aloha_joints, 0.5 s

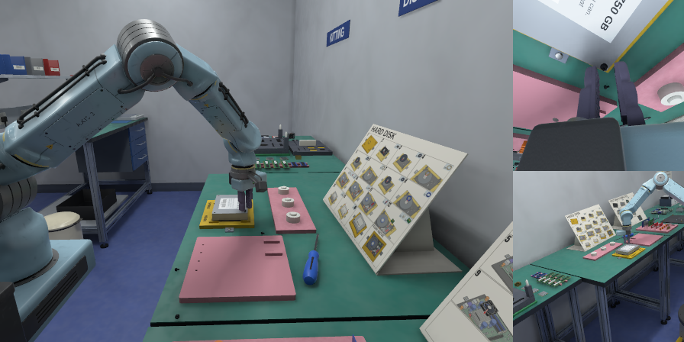R joints 92 49 42 99 -57 58 -90, 287 -485 879, 0 0 -100, 69 -72 0, 16. Torso joints 505. Base. Camera -508 -496 1219, 96 -3 -29, -3 -100 0
[1.606, 0.856, 0.734, 1.719, -1.003, 1.006, -1.573, 0.22, 0.505, 0.000, 0.000, 0.000]

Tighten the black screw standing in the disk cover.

[1.656, 0.896, 0.819, 1.712, -1.100, 1.061, -2.077, 0.22, 0.506, 0.000, 0.000, 0.000]
